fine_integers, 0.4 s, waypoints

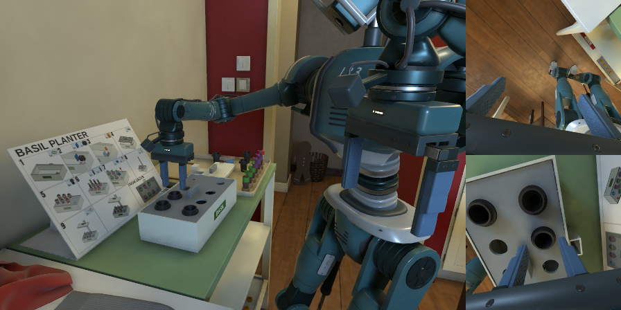R 482 -179 126, 1 0 -100, 83 -56 1, 45. L 253 329 293, 0 -1 -100, 0 -100 1, 110. Base. Camera 507 589 447, -24 -92 -30, -97 25 0
48199,-17874,12564,27690,14743,87,4481,25281,32946,29300,31319,2,-30,11000,0,0,0

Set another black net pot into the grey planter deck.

48171,-17843,14541,27812,14713,34,4481,25272,32856,29274,31420,5,-7,11000,6,23,2
